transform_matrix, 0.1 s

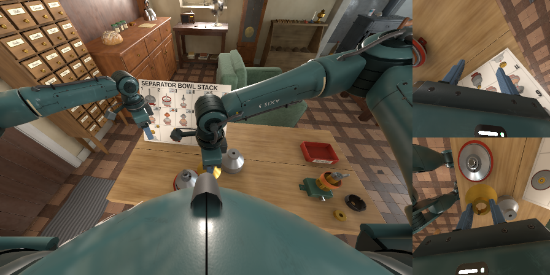R 325 -8 181, 0 0 -100, 99 12 0, 36. L 498 247 152, 0 1 -100, 85 53 0, 72. Base. Head 0 50. Camera 106 0 574, 64 0 -77, 0 -100 0
right matrix: -0.116 0.993 0.002 0.325 0.993 0.116 -0.002 -0.008 -0.002 0.001 -1.000 0.181; gripper: 0.036
left matrix: -0.527 0.850 -0.002 0.498 0.850 0.527 0.005 0.247 0.006 0.001 -1.000 0.152; gripper: 0.072
base: 0.000 0.000 0.000
head: 0.001 0.874

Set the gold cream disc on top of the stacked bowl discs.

right matrix: -0.369 0.930 0.002 0.334 0.930 0.369 -0.001 0.024 -0.002 0.001 -1.000 0.201; gripper: 0.028
left matrix: -0.527 0.850 -0.002 0.498 0.850 0.527 0.005 0.247 0.005 0.001 -1.000 0.152
